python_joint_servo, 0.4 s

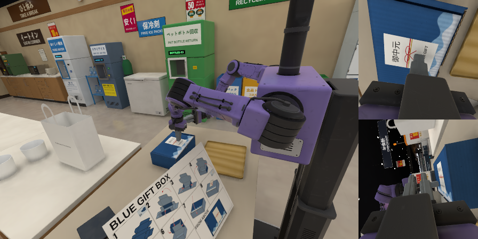R joints 103 38 17 88 -121 79 83, 571 -188 161, 52 86 0, 0 0 -100, 13. L joints 103 -4 50 68 -42 -66 -12, 544 -43 110, 5 -3 -100, -100 -2 -5, 0. Torso joints 811. Base. Camera 91 683 637, 47 -78 -43, -87 -48 -9
right.servo_j([1.800, 0.660, 0.288, 1.542, -2.117, 1.386, 1.444])
right.gripper.move(0.013)
left.servo_j([1.804, -0.075, 0.866, 1.181, -0.732, -1.152, -0.207])
left.gripper.move(0.000)
torso.move(0.811)
base.move(0.000, 0.000, 0.000)

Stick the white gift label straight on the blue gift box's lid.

right.servo_j([1.793, 0.659, 0.290, 1.538, -2.117, 1.389, 1.441])
left.servo_j([1.788, -0.068, 0.855, 1.245, -0.797, -1.098, -0.160])
torso.move(0.814)
